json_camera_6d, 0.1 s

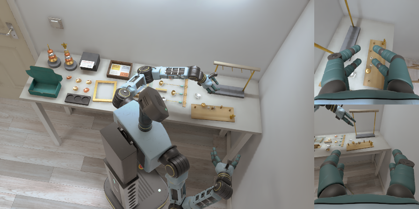R 355 266 1439, 24 -58 78, 96 27 -10, 112, tips 19 -66 131, 19 66 131, -19 66 131, -19 -66 131. L 364 -108 1737, 69 33 65, 9 85 -53, 26, tips 19 21 131, 19 -21 131, -19 -21 131, -19 21 131. Base. Camera 1608, 6 -53 -85
{"right": {"position": [0.355, 0.266, 1.439], "rotation": [0.155, -0.771, -0.617, 0.958, 0.270, -0.097], "gripper": 0.112, "thumb": [0.019, -0.066, 0.131], "index": [0.019, 0.066, 0.131], "middle": [-0.019, 0.066, 0.131], "ring": [-0.019, -0.066, 0.131]}, "left": {"position": [0.364, -0.108, 1.737], "rotation": [0.720, -0.419, -0.554, 0.089, 0.846, -0.526], "gripper": 0.026, "thumb": [0.019, 0.021, 0.131], "index": [0.019, -0.021, 0.131], "middle": [-0.019, -0.021, 0.131], "ring": [-0.019, 0.021, 0.131]}, "base": [0.000, 0.000, 0.000]}

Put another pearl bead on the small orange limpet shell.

{"right": {"position": [0.355, 0.266, 1.439], "rotation": [0.155, -0.771, -0.618, 0.958, 0.270, -0.096], "gripper": 0.112, "thumb": [0.019, -0.066, 0.131], "index": [0.019, 0.066, 0.131], "middle": [-0.019, 0.066, 0.131], "ring": [-0.019, -0.066, 0.131]}, "left": {"position": [0.381, -0.062, 1.788], "rotation": [0.738, -0.445, -0.507, 0.149, 0.841, -0.521], "gripper": 0.026, "thumb": [0.019, 0.021, 0.131], "index": [0.019, -0.021, 0.131], "middle": [-0.019, -0.021, 0.131], "ring": [-0.019, 0.021, 0.131]}, "base": [0.000, 0.000, 0.000]}
